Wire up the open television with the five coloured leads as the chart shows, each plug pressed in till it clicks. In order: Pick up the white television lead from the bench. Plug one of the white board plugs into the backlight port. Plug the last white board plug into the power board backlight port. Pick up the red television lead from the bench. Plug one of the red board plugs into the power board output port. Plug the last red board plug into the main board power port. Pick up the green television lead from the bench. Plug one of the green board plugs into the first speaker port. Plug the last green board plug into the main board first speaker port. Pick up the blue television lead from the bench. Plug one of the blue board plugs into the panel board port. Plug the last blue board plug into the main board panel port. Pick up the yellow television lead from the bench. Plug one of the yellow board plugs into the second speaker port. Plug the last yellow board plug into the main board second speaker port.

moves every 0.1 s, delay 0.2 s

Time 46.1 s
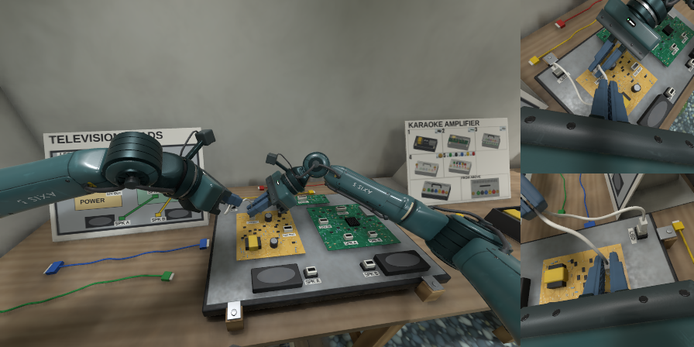C530 R493582343422562491488499599009e595567306 L487563333553571547567500426002e389538282

R498511498
R498511498
R500510499
R502511499
R501512499
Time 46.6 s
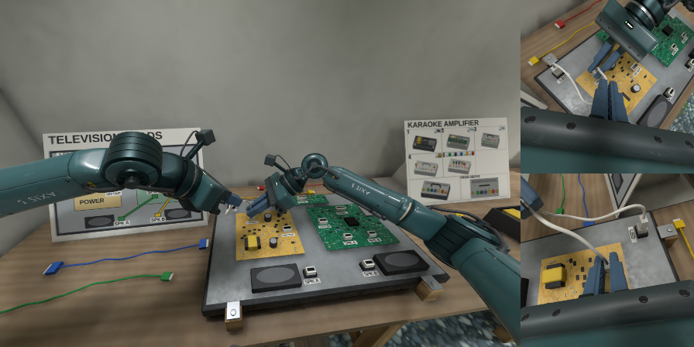C530 R493583344422562492488499599009e594567306 L487563333553571547567500426002e388538282

R500512499
R499513499
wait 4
L499501502
hold
hold
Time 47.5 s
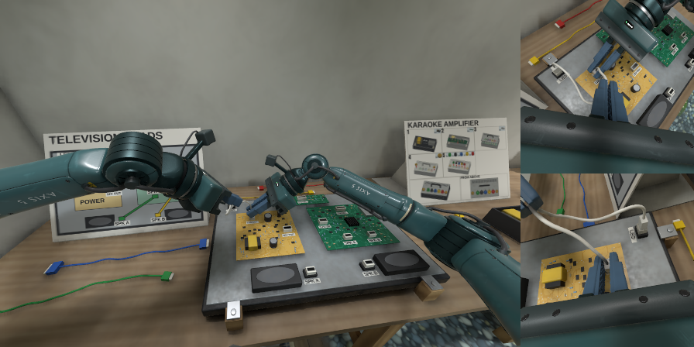C530 R493583344422562492488499599009e595568306 L487563333553571547567500425002e388538283

hold
R500508500
R501503500
R503501501 L500500501
R504499501
R504498501
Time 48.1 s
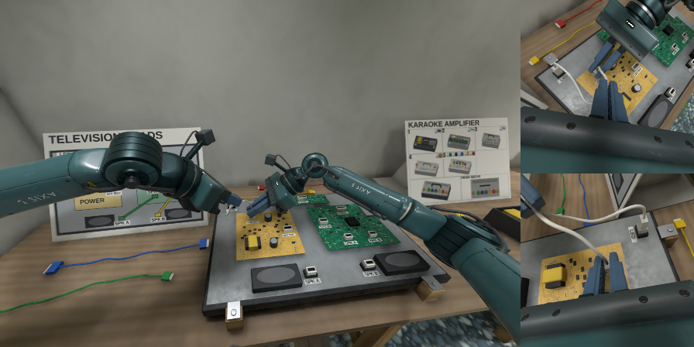C530 R493583343422562491488500599009e595567306 L487564333553571547567500426002e388538282

hold
R504498501
hold
hold
R502500501
R501501500500500499512 L501500500500500500526
R500502500
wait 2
